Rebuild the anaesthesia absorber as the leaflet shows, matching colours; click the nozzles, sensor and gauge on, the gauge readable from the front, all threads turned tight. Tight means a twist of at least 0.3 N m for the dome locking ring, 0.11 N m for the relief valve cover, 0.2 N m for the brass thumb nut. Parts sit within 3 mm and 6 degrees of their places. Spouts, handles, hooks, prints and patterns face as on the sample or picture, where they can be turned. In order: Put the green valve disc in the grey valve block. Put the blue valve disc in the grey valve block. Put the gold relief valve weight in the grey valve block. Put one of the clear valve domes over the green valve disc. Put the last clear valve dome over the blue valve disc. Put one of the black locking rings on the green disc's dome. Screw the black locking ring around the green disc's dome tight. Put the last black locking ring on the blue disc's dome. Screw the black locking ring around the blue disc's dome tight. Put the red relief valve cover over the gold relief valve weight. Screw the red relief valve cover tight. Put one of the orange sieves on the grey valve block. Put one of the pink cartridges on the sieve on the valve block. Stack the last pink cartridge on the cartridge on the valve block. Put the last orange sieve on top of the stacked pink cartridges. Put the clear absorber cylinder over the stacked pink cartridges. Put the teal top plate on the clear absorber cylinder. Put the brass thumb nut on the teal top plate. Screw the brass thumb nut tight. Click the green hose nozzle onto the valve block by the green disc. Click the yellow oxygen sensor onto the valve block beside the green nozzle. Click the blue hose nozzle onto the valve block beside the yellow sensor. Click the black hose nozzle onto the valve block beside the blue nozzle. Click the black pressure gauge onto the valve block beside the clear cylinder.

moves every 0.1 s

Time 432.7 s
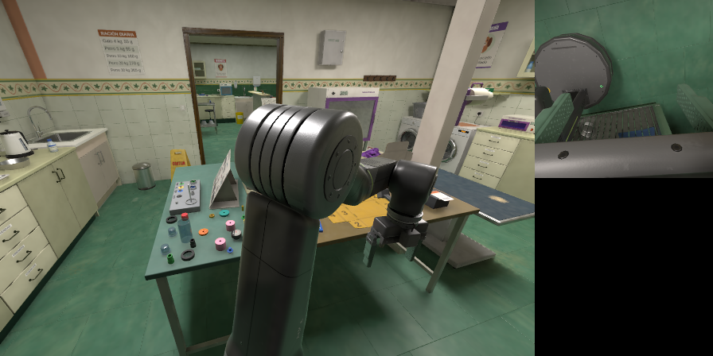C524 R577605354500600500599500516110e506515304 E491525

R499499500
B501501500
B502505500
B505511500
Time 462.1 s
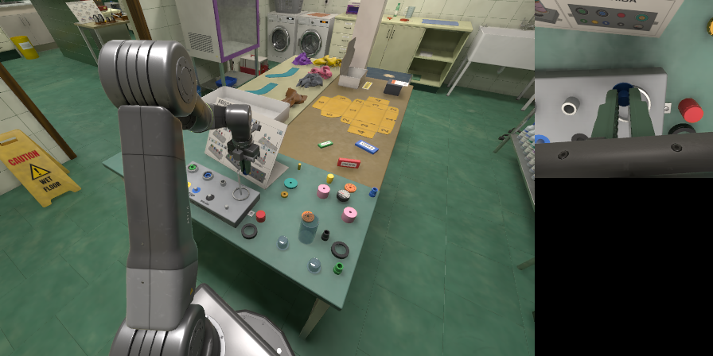C545 R477642405501600500588499452011e456528333 E448545

R445497514500497501500
R445500514500496501500
R445504514500496500500
R446508514500496500500
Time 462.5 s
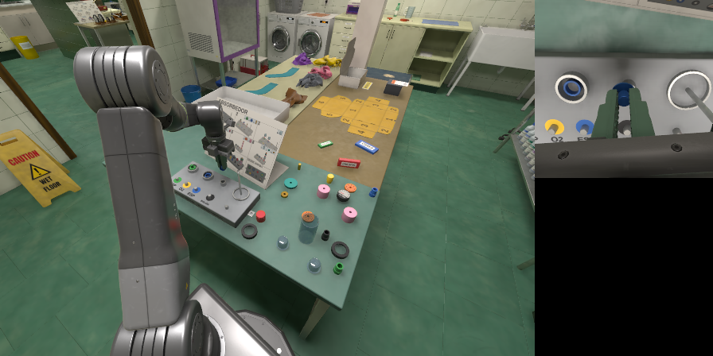C545 R453642412501600500590499456011e445530336 E448545

R450513513500497501500
R456515511500497501500
R470517507501497500500
R484516503
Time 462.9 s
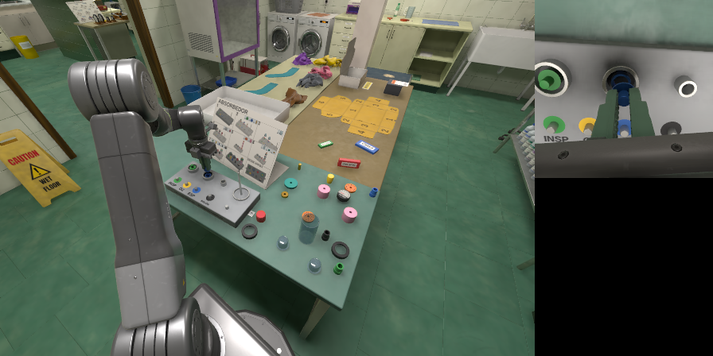C545 R435649417501600500592499461011e436536341 E448545

R495510500
R499503499
hold
hold
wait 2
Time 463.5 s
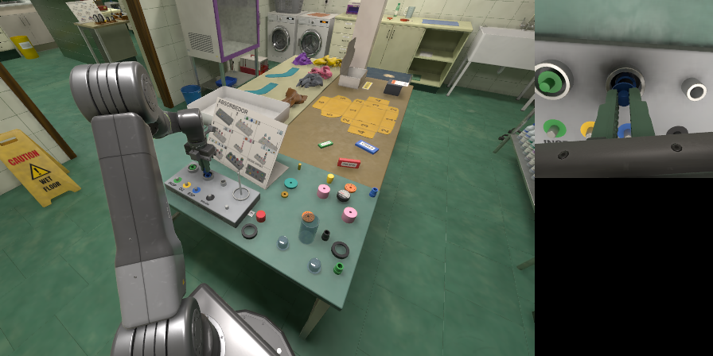C545 R434651417500600500592500461011e434538342 E448545

R502499498
hold
hold
hold
R500503499
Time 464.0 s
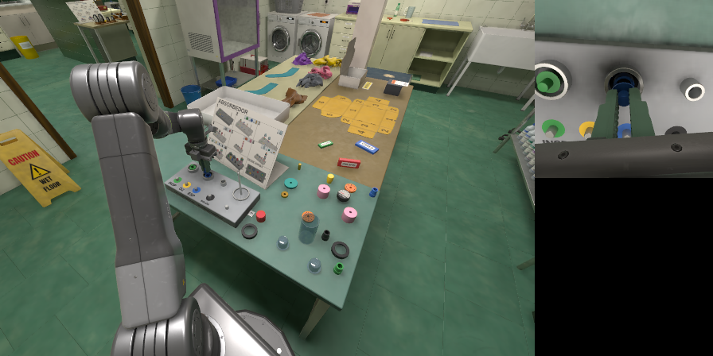C545 R434651417500600500592500461011e435537342 E448545

R501508499
R501510499
R500507499
R500504498
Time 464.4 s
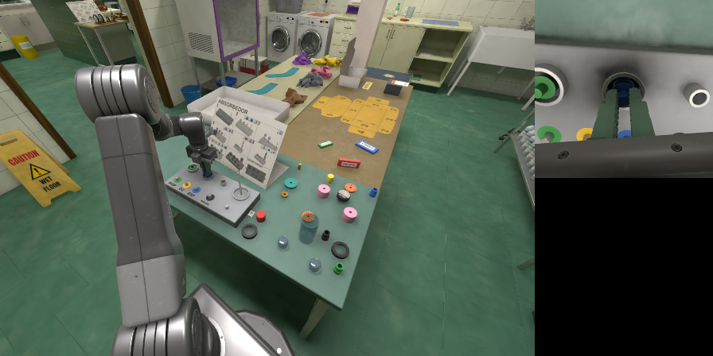C545 R434655417500600500592500461011e434539344 E448545

hold
hold
hold
R500501499
R500503499
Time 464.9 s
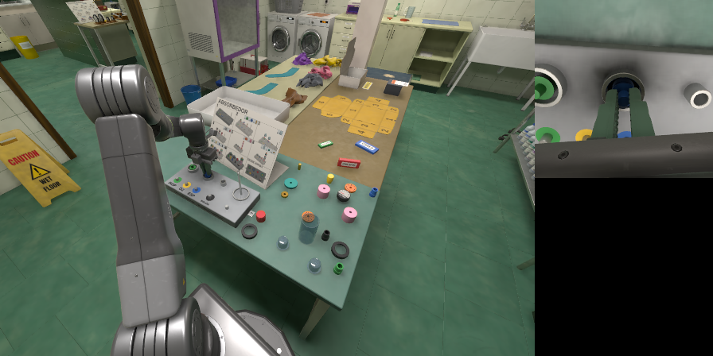C545 R434656417500600500592500461011e434539344 E448545

hold
hold
hold
R500499499500500500515
hold
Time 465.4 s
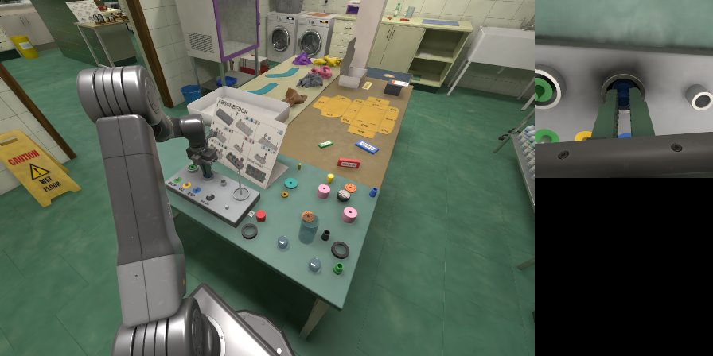C545 R434657417500600500592500461011e434540345 E448545

hold
hold
hold
hold
R501494499
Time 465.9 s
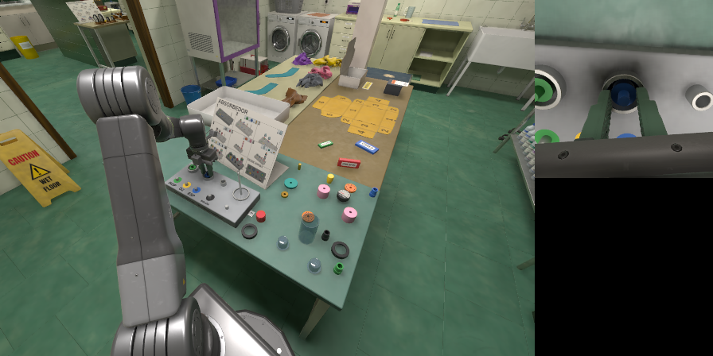C545 R434657417500600500592500461026e434540345 E448545

R502486499
R509478499500502501500
R521472500498507501500
R534471501497512501500
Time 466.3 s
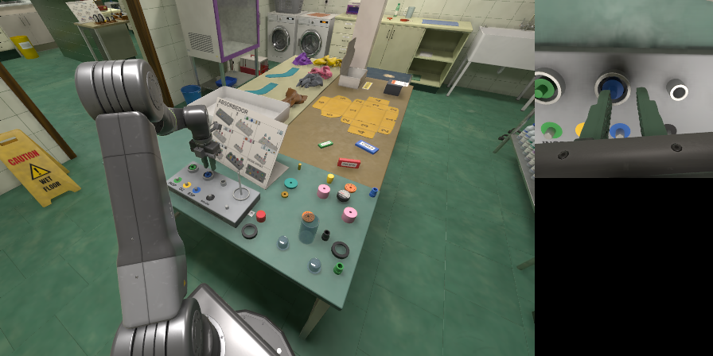C545 R439648418500600499590500457026e438536342 E448545

R544475499497515502500
R549479496497516502500
R550479494497517502500
R549479492497517502500
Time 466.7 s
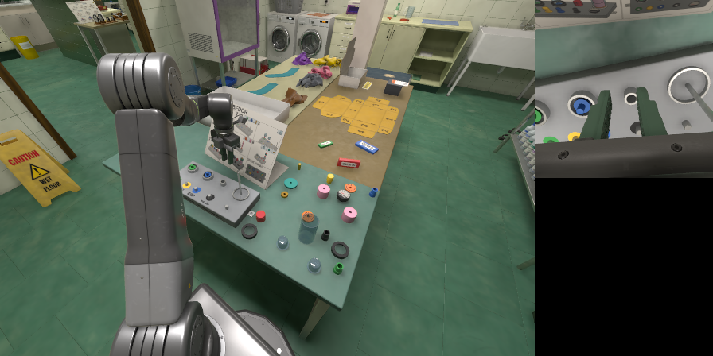C545 R461638416495600495576500435026e448533340 E448545

R549479491497517503500
R549479491497517503500
R550480491497517503500
R549480492497516503500
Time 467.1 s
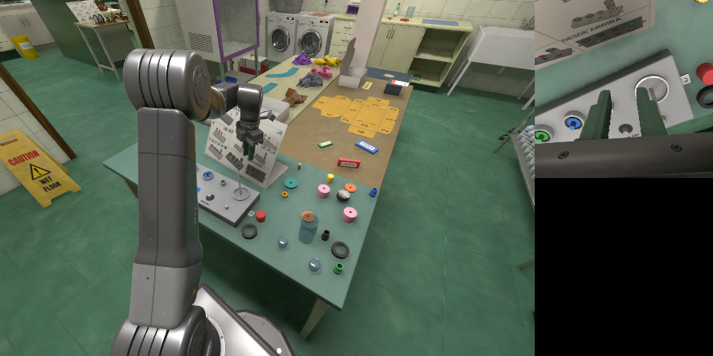C545 R479630413490599493559500419026e460532338 E448545

R549479494498516503500
R549480497498517503500
R550481501498517503500
R550488507499517503500
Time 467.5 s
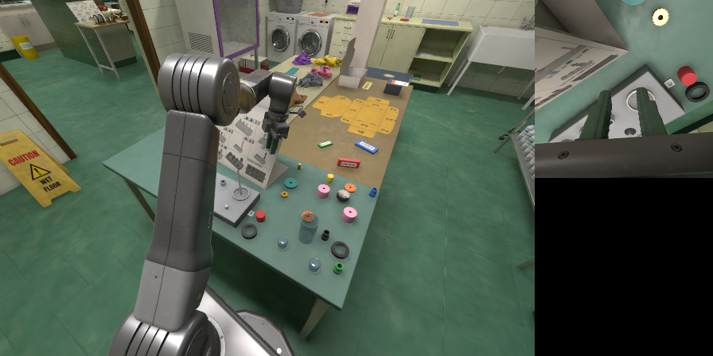C545 R501622412483598493538500407026e472533338 E448545

R549497513499517503500
R545510518499517504500
R540521523499517504500
R534529526500517504500
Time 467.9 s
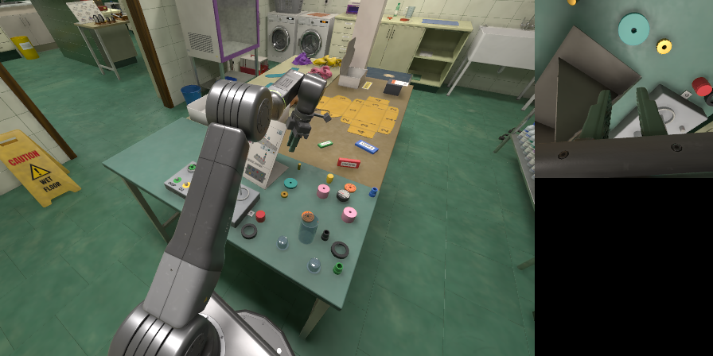C545 R520625420476597496513500401026e485547346 E448545

R528535527500517503500
R523538528501517503500
R520541528501517504500
R517542526501517504500
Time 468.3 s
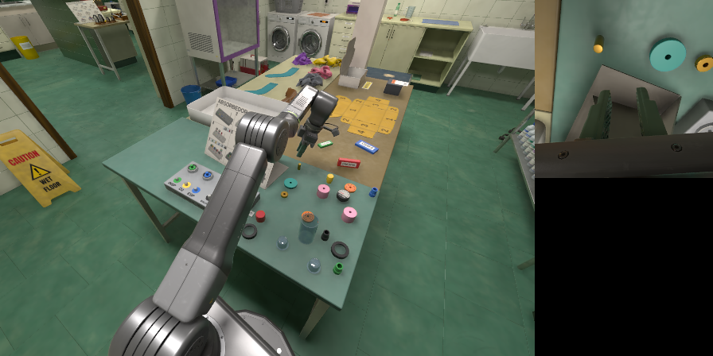C545 R532644433469595504484499401026e495568355 E448545

R512542522501515503500
R507536516502512502500
R504527509502508501500
R502515504501504501500
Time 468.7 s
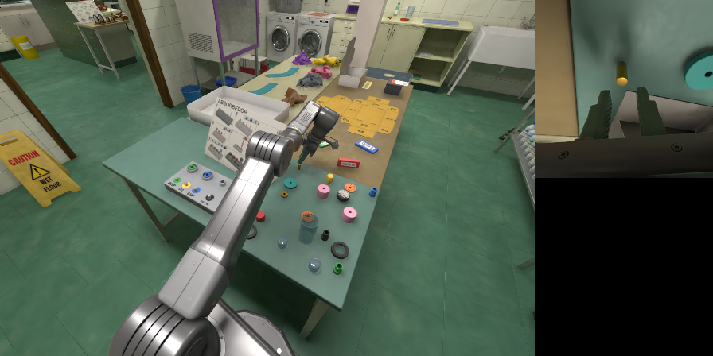C545 R536658440468594510469500405026e499583360 E448545

R500506501
R499501500
hold
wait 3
R498499499
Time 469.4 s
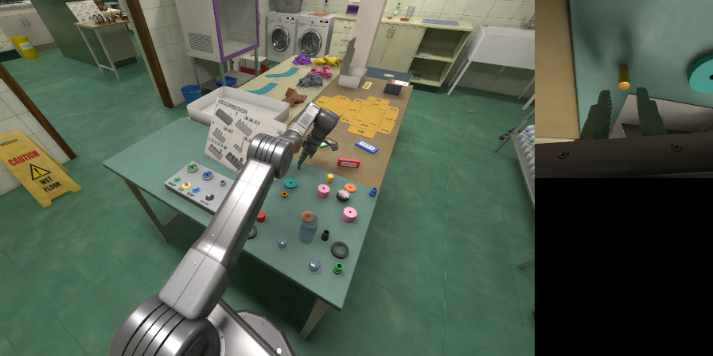C545 R536659440467594511469500405026e500585360 E448545

hold
hold
hold
R499505498
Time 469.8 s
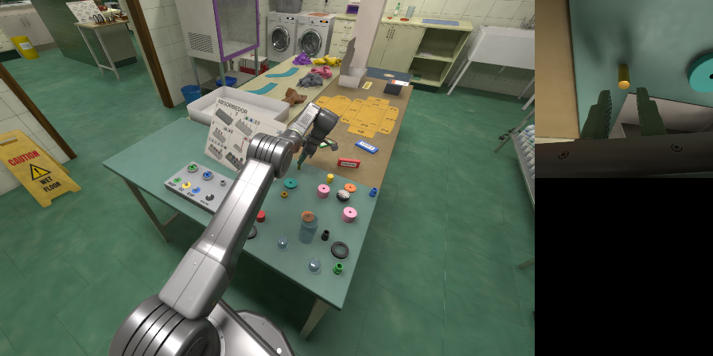C545 R535659440467594511469500405026e499585360 E448545

R499511498500501500500
R499514498
R500513499
R500508499
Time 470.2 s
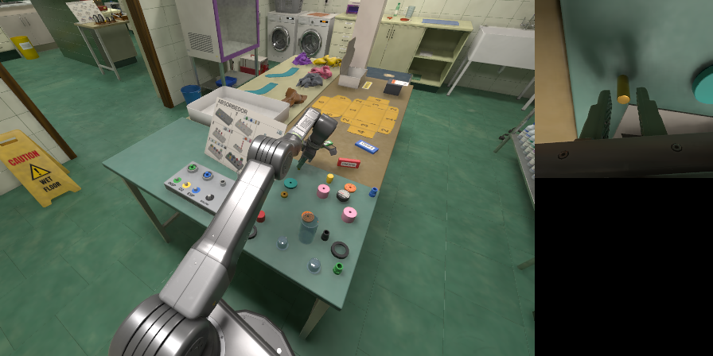C545 R535665440467594511468500405026e500587360 E448545

hold
hold
R499499499500500499483
hold
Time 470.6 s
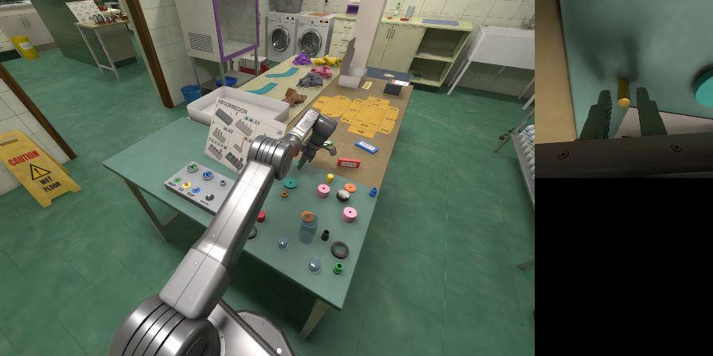C545 R535665440468594511468500405025e500587361 E448545

hold
hold
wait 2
R499491496
R499483491500498500500
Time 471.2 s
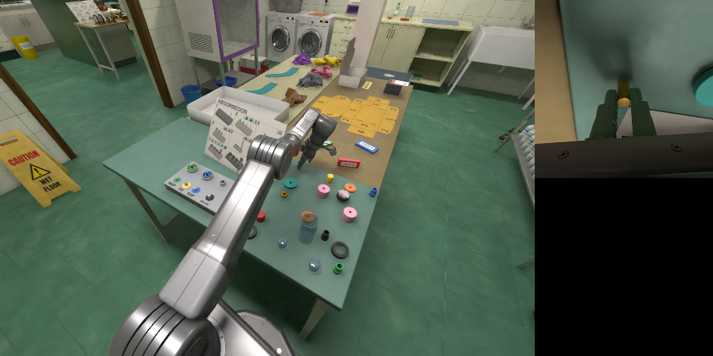C545 R535664439468594511468500405013e499586360 E448545

R498478478500494500500
R496480464500490500500
R493483453500487500500
R490487447500486500500
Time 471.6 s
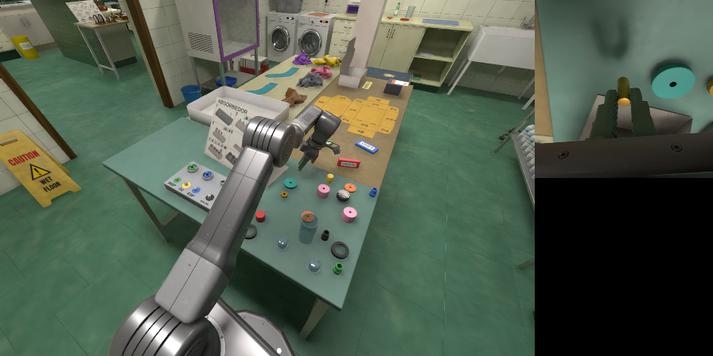C545 R534656426467594507481501402013e498568353 E448545

R485488447499486500500
R480488449499485500500
R472489454499485500500
R464489461499485500500
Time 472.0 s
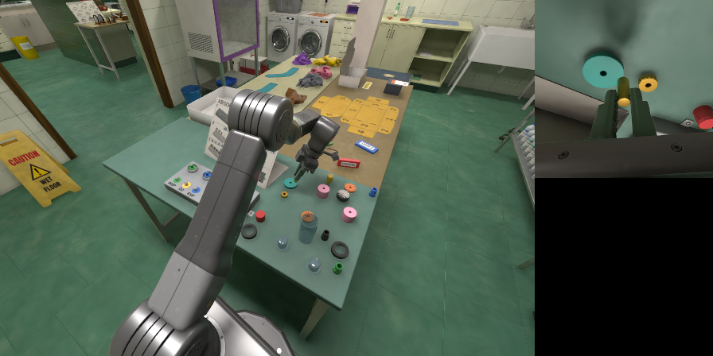C545 R525651405466594500502500400013e493549343 E448545

R456488473499484500500
R450489484500484500500
R447489495500485501500
R447490503500486501500
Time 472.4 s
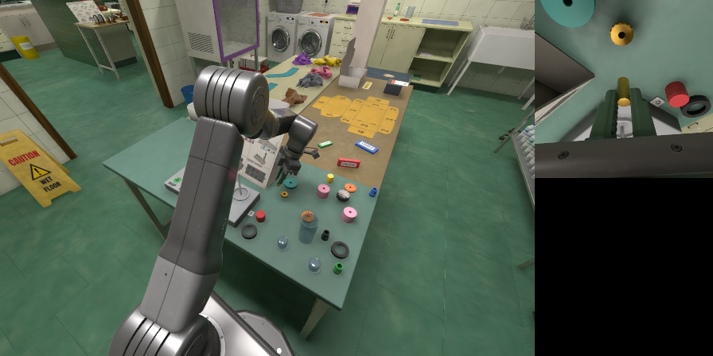C545 R508648397467594493522500402013e482538339 E448545

R448492509499486500500
R448494512500485500500
R448496514500485500500
R448498513500485500500
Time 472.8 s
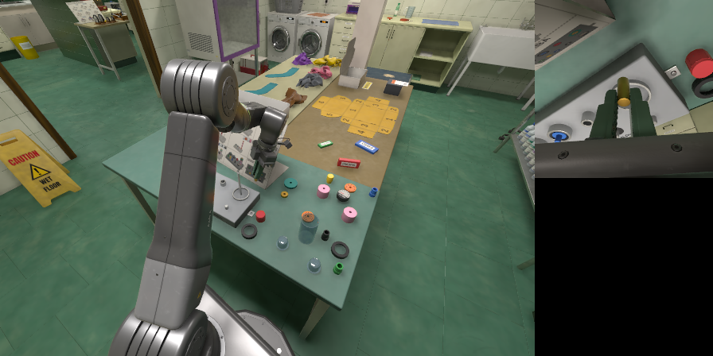C545 R484644402470594485545500411013e469536341 E448545

R448498512500485501500
R448498509500486501500
R451500505500487500500
R456503500500487500500
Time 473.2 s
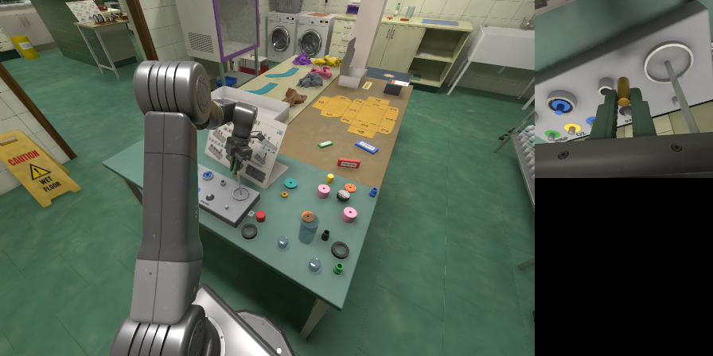C545 R462644407474594478563499422013e457537344 E448545

R467506497500490501500
R479508496501494501500
R491505496
R498501498
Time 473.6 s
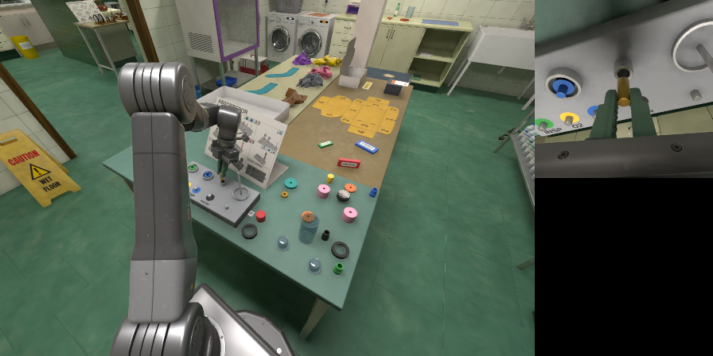C545 R452647406476594476571500430013e451538345 E448545

R500499499500500500500
hold
R500500498
R501503498
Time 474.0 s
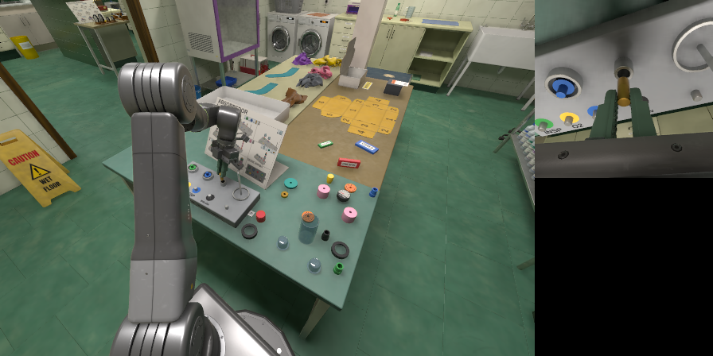C545 R452648406476594476571500430013e451538345 E448545

R501506499
R500506499
R500505499
hold
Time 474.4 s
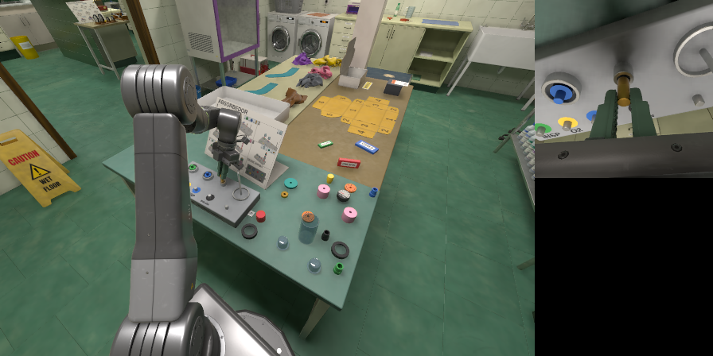C545 R452650406476594476571500430013e451539346 E448545

hold
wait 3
R501499498
hold
hold
